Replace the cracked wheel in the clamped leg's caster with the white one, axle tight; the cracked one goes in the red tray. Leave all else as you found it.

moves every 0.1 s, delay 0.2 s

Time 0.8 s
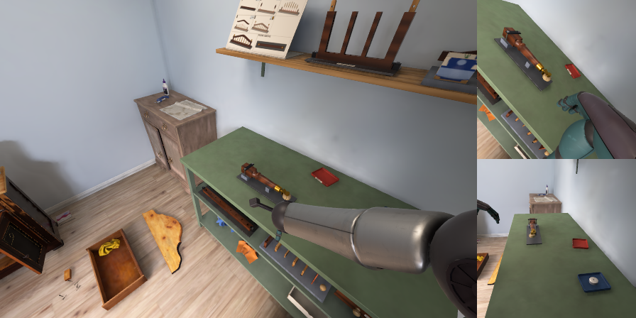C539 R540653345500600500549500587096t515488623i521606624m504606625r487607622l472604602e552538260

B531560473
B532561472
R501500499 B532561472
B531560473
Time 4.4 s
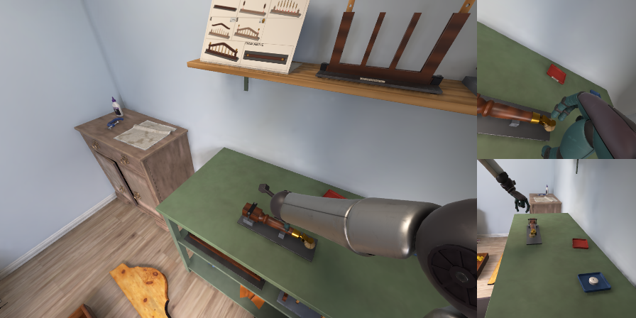C539 R550650346500600500584500555040t515518624i524574626m506574625r490540566l479539560e550539266

R517496500500521499500t500503500i500497500
R516495500500521500500t500503499i500498499m500497499l500500499
R516495500500521500500t501513497i499493498m500493498r500501498l500500498
R517495500500521500500t500503500i500498500m500498500r500500499l500500499
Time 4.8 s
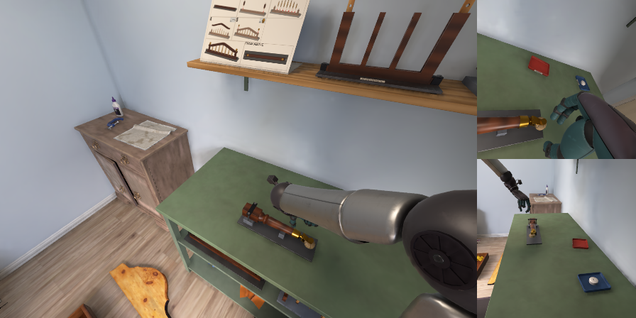C539 R556649346500600500595500531032t515523624i524570625m506570625r490540566l479539560e550540269

R517495500500521500500t501508499i499495500m500496499r500500498l500501498
R516495500500521500500t499494501i500504501m500503501r500500501l500500501
R516495500500521500500
R516495500500521499500t499494501
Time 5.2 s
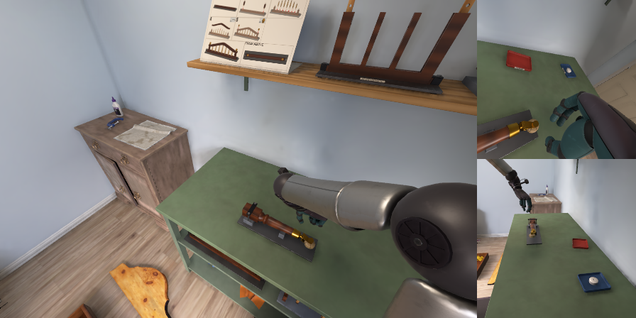C539 R561648347500600500600500508022t516529623i523566625m506567624r490540565l479539558e551542273

R516495500500521499500
R517495500500522500500
R517495500500520500500e507507512
R517495499500518500500
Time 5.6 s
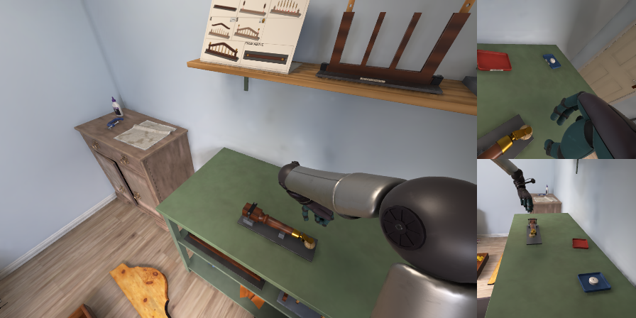C539 R567646347500600500598500481032t515523624i523570625m506570625r490540566l478539560e551544278

R513496499500513500500
R507498499
R503499499
hold
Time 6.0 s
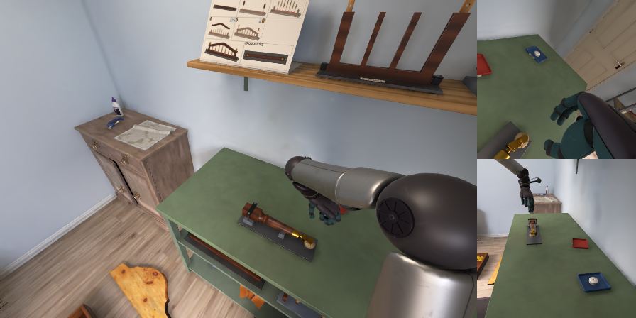C539 R572645348500600500593500464032t515523624i523571625m506570625r490540566l478539560e553546280

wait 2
R501499498
R501499497
hold
R501499497
hold
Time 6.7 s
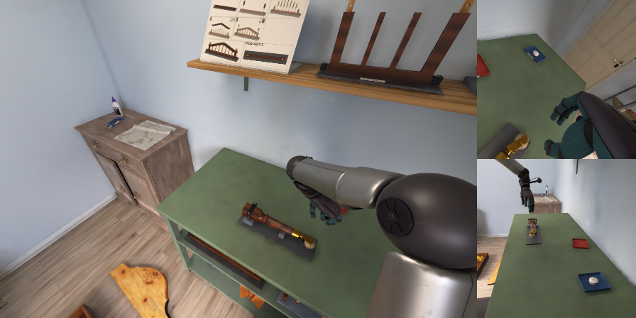C539 R572645347500600500593500464032t515523624i523571625m506570625r490540566l478539560e553546280

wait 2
R500501499
R500506499e500507500
R500514499e500515500
R501522498e500523500
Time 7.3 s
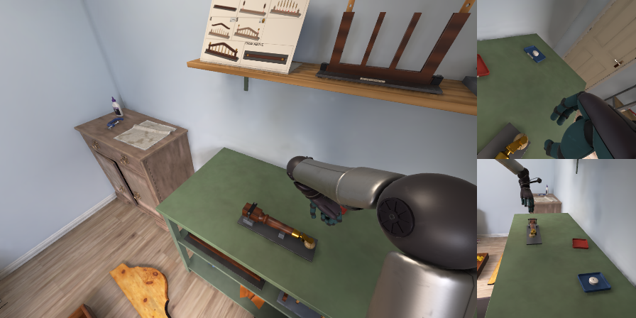C539 R572645347500600500593500464032t515523624i523571625m506570625r490540566l478539560e553545280

R501528498e500526502
R501529498e500527502
R500528499e500527502
R500526499e500527501
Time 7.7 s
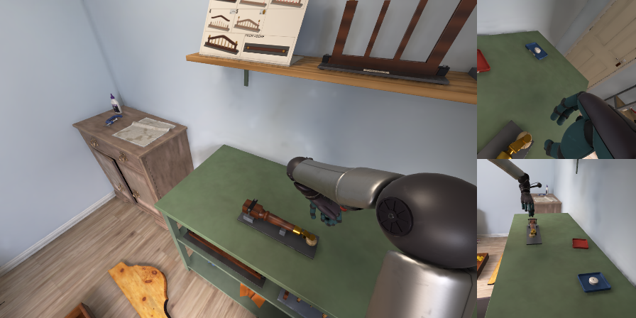C539 R572646347500600500593500464032t515523624i523570625m506570625r490540566l478539560e553546281

R500525499e500526500
R500524499e500526500
R501525499e500526500
R501525498e500526500
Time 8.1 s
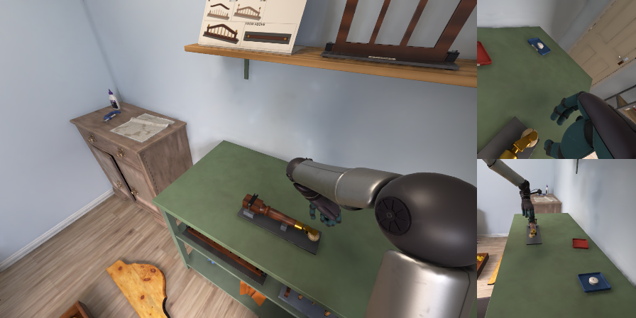C539 R572646347500600500593500464032t515523624i523570625m506570625r490540566l478539560e553545281

R501524498e500525500
R500519498e500523498
R500511499e500517497
Re501509498
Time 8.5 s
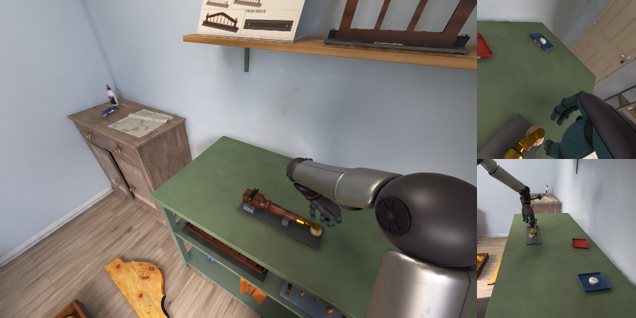C539 R572646347500600500593500464032t515523624i523571625m506570625r490540566l478539560e553546281

hold
hold
hold
R501501499
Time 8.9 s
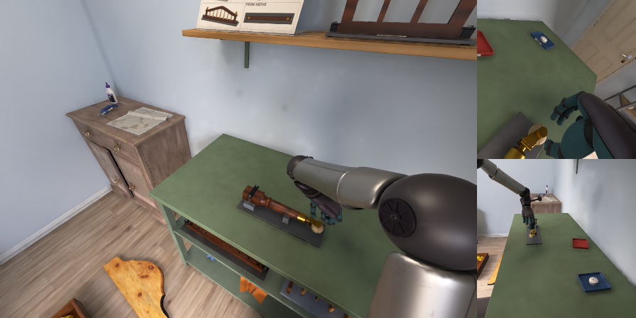C539 R572645347500600500593500464032t515523624i523570625m506570625r490540566l478539560e553546280

R503506501
R505512502
R505517502
R503519501
R501517500
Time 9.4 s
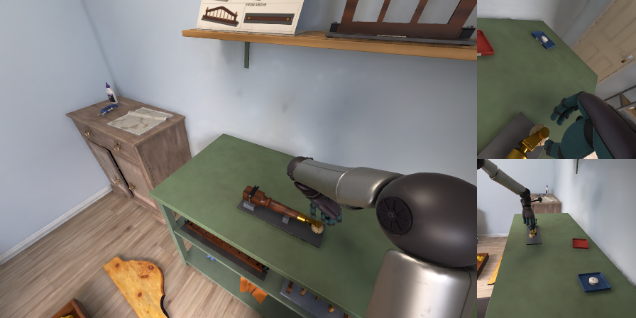C539 R573648348500600499593500464032t515523624i523571625m506570625r490540566l478539560e554547283

R500515499t500505500i500495500m500495500
R500509499
R501505498t500505500m500495500
Rt500504500i500495500m500495500
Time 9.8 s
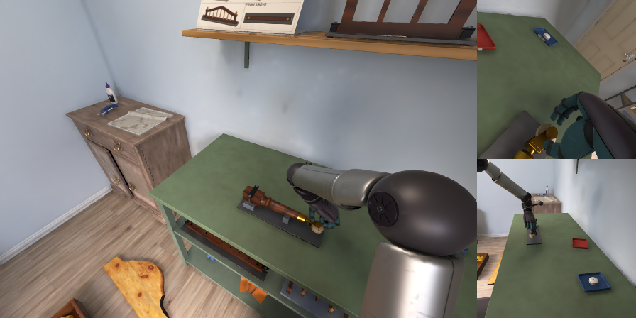C539 R574654348500600500593500464028t515525624i523568625m506568625r490540566l478539560e554549285

Rt500504500i500495500m500495500
R500500499t500504500i500495500m500495500
Rt500499500i500495500m500495500
Ri500495500m501500500
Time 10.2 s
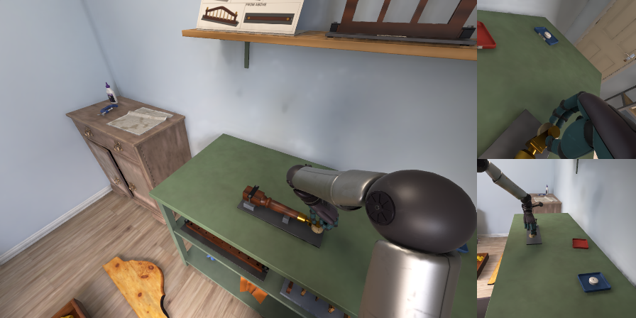C539 R574654348500600500593500464017t515530625i523561625m506561625r490540566l478539560e554549286

Ri500495500
Ri500495500
Ri500494500
Rt501509498i499496498m499495498r500500499l500500499
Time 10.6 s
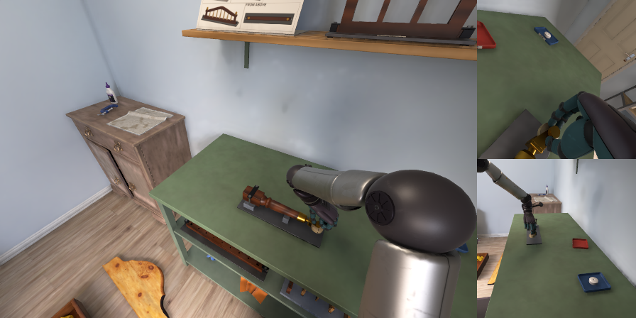C539 R574655348500600500593500464016t515528624i524556626m507561626r490540566l478539560e554549286

Rt501513497i499495498m499493498r500500497l501500497
Rt501513496i499496497m499493497
Rt501514496i499494497m500493497r500500497l501501497
Rt501515495i498493496m500491496r500500497l501501497
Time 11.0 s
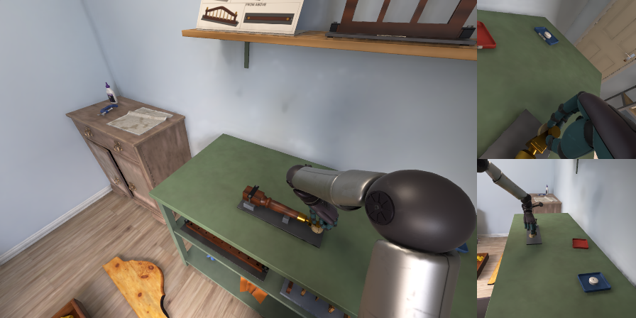C539 R574655348500600500593500464011t515531624i524555625m506560625r490540564l479539557e554550286

Ri498493497
Rr500500497l500500498
Rr500500497l500500498
hold
R501498498500499500500r500501498l500501498
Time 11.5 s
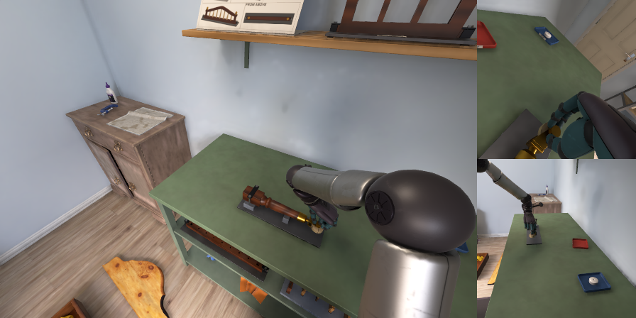C539 R574655348500600500593500464011t515532624i524555625m507560625r490540559l479540553e554550286

R501498498500492500500
R501499498501485500500
R500499498501479500500t500516495m499491496r500501499l500501499
R500498499501477500500t499515495i499494498
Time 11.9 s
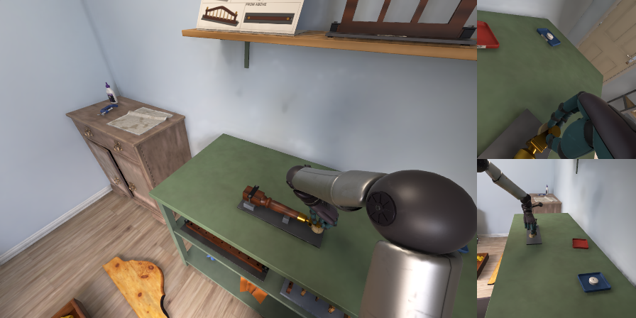C539 R574655348500600500597500475011t517531624i524555625m507559625r490541558l479541552e554548284

R500499499500477500500t498516495i498493498r499501499
R500499499500477500500t498519494i498492497m500491496r499501499
R501499498500477500500t497516494i498493497m500492496
R501499498500477500500t496518494i499492497m500491496r500501499
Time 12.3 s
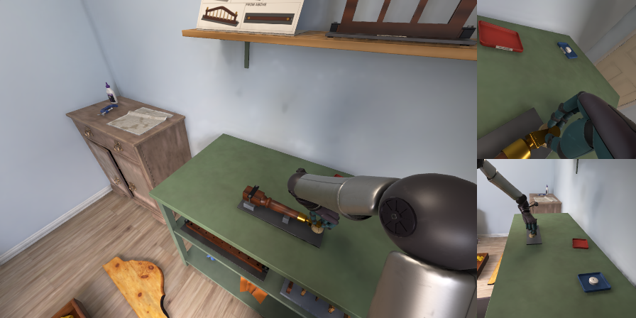C539 R574655348500600500600500504009t518532624i523555625m506559625r490542556l478542551e554545279

R501499498500477500500t495520492i498491496m499490495
R501499498500477500500t494521492
R501499497500477500500t493521492i498493497
R501498497500477500500
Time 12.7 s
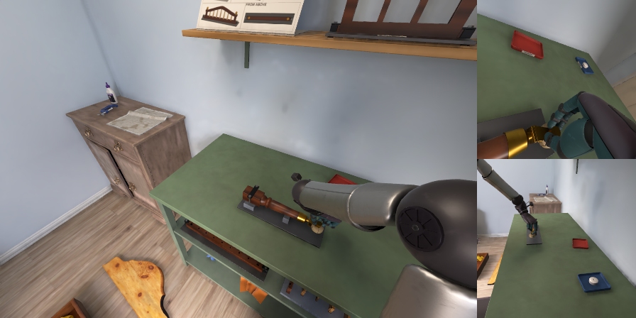C539 R574655349500600500596500529007t520533623i523553624m505558624r490543556l478542551e554542273

R502498497500477500500
R502499497500478500500t490518492m500490495
R502499497500485500500
Rt488518492
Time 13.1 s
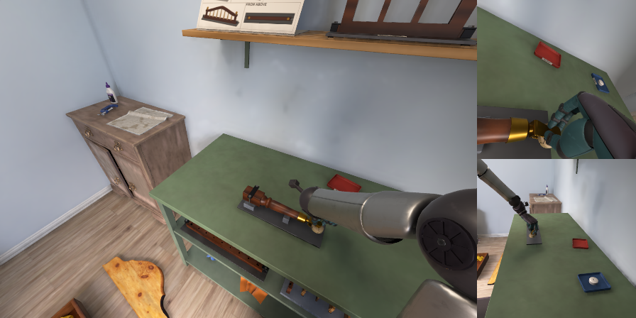C539 R573655349500600500582500557005t521535623i523553624m505558624r490543556l478542551e556540268

R503498496500498500500
Rt487517493m501489495
hold
Rt491512495i499496498m500492496
